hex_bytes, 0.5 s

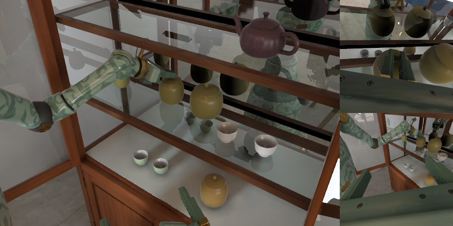R -43 380 304, -29 16 94, 93 -17 32, 110. L -8 521 1007, 74 44 51, 57 1 -82, 11. Camera 632, -1 56 83, 100 2 0

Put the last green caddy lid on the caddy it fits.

800800800800800800000805801803800800800A2A
